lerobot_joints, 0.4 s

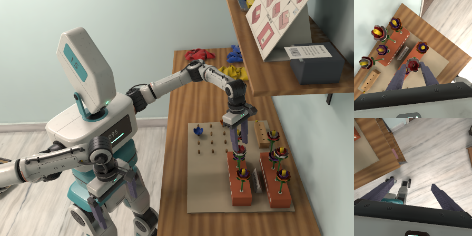R joints -31 137 57 105 132 -92 51, 384 -217 341, 0 0 -100, 0 -100 0, 128. L joints 117 50 -102 82 103 -93 20, 540 321 272, 14 -3 -99, -19 -98 0, 50. Torso joints 388. Base. Camera 945 -559 1164, -50 61 -61, 80 59 -8
{"right_j1.pos": -30.7, "right_j2.pos": 137.4, "right_j3.pos": 57.2, "right_j4.pos": 104.8, "right_j5.pos": 131.8, "right_j6.pos": -92.4, "right_j7.pos": 50.6, "right_grip.pos": 100, "left_j1.pos": 116.9, "left_j2.pos": 49.9, "left_j3.pos": -102.2, "left_j4.pos": 81.7, "left_j5.pos": 103.1, "left_j6.pos": -93.2, "left_j7.pos": 20.0, "left_grip.pos": 39, "t1.pos": 388.3, "forward.pos": 0.0, "left.pos": 0.0, "turn_left.pos": 0.0}

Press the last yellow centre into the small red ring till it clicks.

{"right_j1.pos": -30.7, "right_j2.pos": 137.5, "right_j3.pos": 57.2, "right_j4.pos": 104.7, "right_j5.pos": 131.9, "right_j6.pos": -92.5, "right_j7.pos": 50.6, "right_grip.pos": 100, "left_j1.pos": 120.6, "left_j2.pos": 52.1, "left_j3.pos": -103.3, "left_j4.pos": 79.5, "left_j5.pos": 103.7, "left_j6.pos": -96.4, "left_j7.pos": 18.7, "left_grip.pos": 17, "t1.pos": 387.2, "forward.pos": 0.0, "left.pos": 0.0, "turn_left.pos": 0.0}
